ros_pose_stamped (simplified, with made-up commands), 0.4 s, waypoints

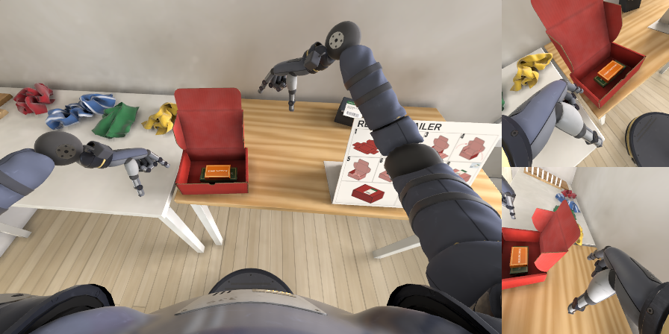R 639 -79 1067, -5 19 -98, 60 79 12, 72, tips 16 -12 123, 16 106 124, 7 43 74, -10 40 66, -21 39 60. L 428 294 936, -25 -31 -92, -93 35 14, 72, tips 15 12 123, 15 -106 124, 7 -43 74, -10 -40 66, -21 -39 59. Base. Head 0 55. Camera 122 0 1430, 57 0 -82, 0 -100 0
right_pose: {position: {x: 0.6388, y: -0.0785, z: 1.0669}, orientation: {x: -0.314, y: -0.944, z: -0.081, w: 0.053}}
right_gripper: {position: 0.0718}
right_thumb: {thumb_x: 0.0155, thumb_y: -0.0123, thumb_z: 0.1230}
right_index: {index_x: 0.0156, index_y: 0.1058, index_z: 0.1235}
right_middle: {middle_x: 0.0067, middle_y: 0.0431, middle_z: 0.0741}
right_ring: {ring_x: -0.0100, ring_y: 0.0401, ring_z: 0.0660}
right_little: {little_x: -0.0212, little_y: 0.0388, little_z: 0.0596}
left_pose: {position: {x: 0.4285, y: 0.2941, z: 0.9359}, orientation: {x: 0.569, y: -0.796, z: 0.053, w: 0.198}}
left_gripper: {position: 0.0720}
left_thumb: {thumb_x: 0.0148, thumb_y: 0.0125, thumb_z: 0.1229}
left_index: {index_x: 0.0149, index_y: -0.1057, index_z: 0.1236}
left_middle: {middle_x: 0.0066, middle_y: -0.0432, middle_z: 0.0738}
left_ring: {ring_x: -0.0097, ring_y: -0.0402, ring_z: 0.0655}
left_little: {little_x: -0.0211, little_y: -0.0387, little_z: 0.0591}
base: {forward: 0.0000, left: 0.0000, turn_left: 0.000}
head: {pan: 0.000, tilt: 0.959}

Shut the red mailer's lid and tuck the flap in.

right_pose: {position: {x: 0.6668, y: -0.0392, z: 1.0718}, orientation: {x: -0.203, y: -0.974, z: -0.083, w: 0.053}}
right_thumb: {thumb_x: 0.0155, thumb_y: -0.0124, thumb_z: 0.1232}
right_index: {index_x: 0.0156, index_y: 0.1060, index_z: 0.1235}
right_middle: {middle_x: 0.0067, middle_y: 0.0435, middle_z: 0.0736}
right_ring: {ring_x: -0.0101, ring_y: 0.0401, ring_z: 0.0658}
right_little: {little_x: -0.0209, little_y: 0.0387, little_z: 0.0597}
left_pose: {position: {x: 0.4330, y: 0.2786, z: 0.9208}, orientation: {x: 0.569, y: -0.797, z: 0.053, w: 0.197}}
left_thumb: {thumb_x: 0.0148, thumb_y: 0.0126, thumb_z: 0.1231}
left_index: {index_x: 0.0150, index_y: -0.1052, index_z: 0.1236}
left_middle: {middle_x: 0.0066, middle_y: -0.0431, middle_z: 0.0736}
left_ring: {ring_x: -0.0097, ring_y: -0.0403, ring_z: 0.0652}
left_little: {little_x: -0.0210, little_y: -0.0390, little_z: 0.0583}
base: {forward: 0.0001, left: 0.0000, turn_left: 0.000}
head: {pan: -0.001, tilt: 0.959}
